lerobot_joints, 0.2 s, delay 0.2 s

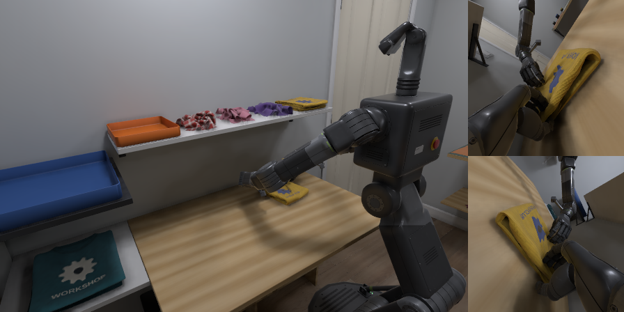R joints 50 8 -60 34 116 -56 -119, 549 6 804, 28 37 -88, -23 92 32, 39, tips 15 20 124, 21 75 125, 4 74 125, -12 74 121, -28 76 110. L joints 44 37 -65 55 133 -48 -120, 527 191 801, 36 -30 -88, 0 95 -32, 22, tips 16 -34 122, 21 -69 124, 4 -73 124, -13 -72 122, -27 -74 109. Torso joints 388. Base. Camera -481 967 1493, 81 -47 -35, -52 -85 -5
{"right_j1.pos": 50.2, "right_j2.pos": 8.5, "right_j3.pos": -59.8, "right_j4.pos": 34.0, "right_j5.pos": 115.6, "right_j6.pos": -55.8, "right_j7.pos": -118.9, "right_grip.pos": 41, "right_thumb_x.pos": 14.6, "right_thumb_y.pos": 19.9, "right_thumb_z.pos": 124.2, "right_index_x.pos": 20.9, "right_index_y.pos": 74.7, "right_index_z.pos": 125.1, "right_middle_x.pos": 4.1, "right_middle_y.pos": 74.0, "right_middle_z.pos": 125.2, "right_ring_x.pos": -12.5, "right_ring_y.pos": 74.3, "right_ring_z.pos": 121.4, "right_little_x.pos": -28.0, "right_little_y.pos": 76.1, "right_little_z.pos": 109.6, "left_j1.pos": 43.8, "left_j2.pos": 37.2, "left_j3.pos": -65.0, "left_j4.pos": 55.4, "left_j5.pos": 132.6, "left_j6.pos": -48.3, "left_j7.pos": -119.8, "left_grip.pos": 23, "left_thumb_x.pos": 16.1, "left_thumb_y.pos": -34.1, "left_thumb_z.pos": 121.8, "left_index_x.pos": 21.0, "left_index_y.pos": -68.7, "left_index_z.pos": 124.3, "left_middle_x.pos": 4.0, "left_middle_y.pos": -73.0, "left_middle_z.pos": 124.3, "left_ring_x.pos": -12.6, "left_ring_y.pos": -71.8, "left_ring_z.pos": 121.6, "left_little_x.pos": -27.4, "left_little_y.pos": -74.0, "left_little_z.pos": 109.4, "t1.pos": 388.0, "forward.pos": 0.0, "left.pos": 0.0, "turn_left.pos": 0.0}

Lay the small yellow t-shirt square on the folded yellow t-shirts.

{"right_j1.pos": 49.9, "right_j2.pos": 7.9, "right_j3.pos": -59.7, "right_j4.pos": 33.5, "right_j5.pos": 115.5, "right_j6.pos": -55.6, "right_j7.pos": -119.2, "right_grip.pos": 18, "right_thumb_x.pos": 16.1, "right_thumb_y.pos": 36.6, "right_thumb_z.pos": 121.1, "right_index_x.pos": 20.9, "right_index_y.pos": 66.4, "right_index_z.pos": 124.1, "right_middle_x.pos": 4.1, "right_middle_y.pos": 69.8, "right_middle_z.pos": 124.2, "right_ring_x.pos": -12.5, "right_ring_y.pos": 68.0, "right_ring_z.pos": 121.4, "right_little_x.pos": -27.0, "right_little_y.pos": 69.5, "right_little_z.pos": 109.6, "left_j1.pos": 43.4, "left_j2.pos": 36.4, "left_j3.pos": -64.9, "left_j4.pos": 54.7, "left_j5.pos": 132.5, "left_j6.pos": -48.0, "left_j7.pos": -120.2, "left_grip.pos": 9, "left_thumb_x.pos": 15.9, "left_thumb_y.pos": -41.0, "left_thumb_z.pos": 119.9, "left_index_x.pos": 21.0, "left_index_y.pos": -61.4, "left_index_z.pos": 122.8, "left_middle_x.pos": 4.0, "left_middle_y.pos": -65.5, "left_middle_z.pos": 123.7, "left_ring_x.pos": -12.6, "left_ring_y.pos": -65.2, "left_ring_z.pos": 121.6, "left_little_x.pos": -27.4, "left_little_y.pos": -68.0, "left_little_z.pos": 109.4, "t1.pos": 388.0, "forward.pos": 0.1, "left.pos": 0.0, "turn_left.pos": 0.0}
